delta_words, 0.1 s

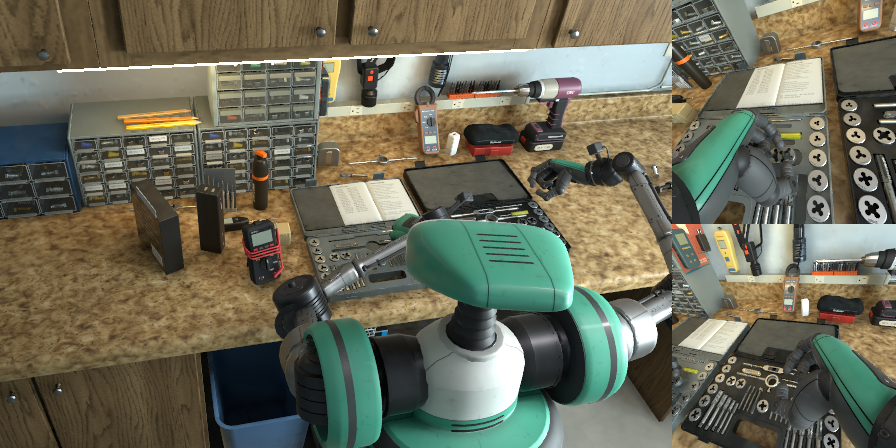R 550 927 1212, -65 74 -17, -25 0 97, 5, tips 17 32 107, 18 62 108, 6 43 74, -10 40 66, -21 39 59. L 272 1036 1120, 26 94 22, 66 -1 -75, 10, tips 17 -29 107, 18 -64 109, 6 -45 65, -10 -42 57, -22 -41 52. Base. Camera 1070, 5 66 75, 100 -8 0

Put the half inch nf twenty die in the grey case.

R up 1 open 1t500499499i500500500m500500500r500500500l500500500 L right 2 down 2 away 8 tipaway 0 close 10t500495497i501508497m500501499r500499499l500499499
